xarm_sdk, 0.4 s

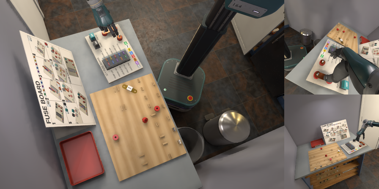R 188 -526 101, -16 17 -97, 72 69 1, 73, tips 15 5 125, 23 93 126, 7 92 125, -10 40 66, -22 39 59. Base. Camera 796 -244 1045, -32 -2 -95, -31 95 8
arm.set_servo_cartesian([187.8, -525.6, 100.9, 179.6, -13.5, 133.9])
arm.set_gripper_position(642)
arm.move_thumb(15.2, 5.1, 124.7)
arm.move_index(23.3, 93.0, 125.7)
arm.move_middle(6.6, 92.3, 125.4)
arm.move_ring(-10.0, 39.9, 65.9)
arm.move_little(-21.6, 39.2, 59.1)
base.move(0.0, 0.0, 0.0)

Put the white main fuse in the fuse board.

arm.set_servo_cartesian([266.8, -465.9, 102.0, 179.4, -9.4, 119.9])
arm.set_gripper_position(346)
arm.move_thumb(15.1, 21.9, 124.8)
arm.move_index(23.3, 75.8, 125.8)
arm.move_middle(6.6, 72.2, 125.5)
arm.move_ring(-10.0, 40.4, 66.0)
arm.move_little(-21.6, 39.2, 58.9)
base.move(0.2, 0.0, 0.0)
